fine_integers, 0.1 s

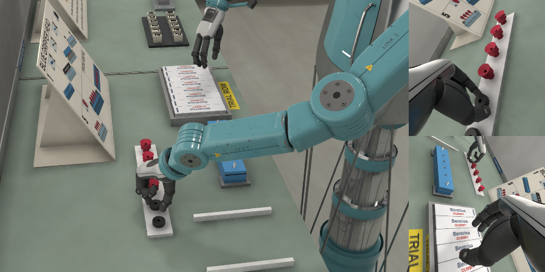R 355 -329 131, 0 0 -100, 67 74 0, 46, tips 15 16 124, 21 77 125, 4 77 125. L 555 136 23, 0 0 -100, -71 70 0, 11, tips 15 -29 124, 15 -65 125, 7 -44 72. Base. Camera 645 1084 805, -17 -82 -54, -98 18 3
35507,-32909,13126,-11271,-29296,-3,4626,1531,1615,12409,2110,7739,12533,403,7743,12518,55485,13648,2289,-12078,28960,17,1088,1529,-2856,12403,1531,-6516,12519,655,-4373,7234,0,0,0

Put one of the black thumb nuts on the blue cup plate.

35507,-32908,13129,-11271,-29297,-2,4659,1525,1628,12409,2105,7737,12476,405,7748,12514,55406,13568,3990,-12081,28962,24,0,1625,-4059,12097,1743,-5328,12161,655,-4372,6944,0,-3,0
